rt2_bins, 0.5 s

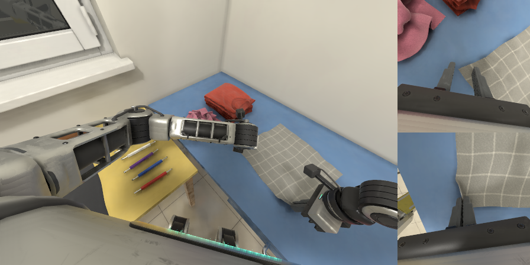R 245 -264 818, 10 14 -99, 78 -62 0, 2. L 450 -78 821, 52 -9 -85, -9 -99 5, 35. Base. Head 12 52. Camera 113 15 1277, 60 13 -79, 21 -98 0

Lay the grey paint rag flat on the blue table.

0 128 128 128 128 128 128 255 128 125 110 129 128 129 186 128 128 128 128 128
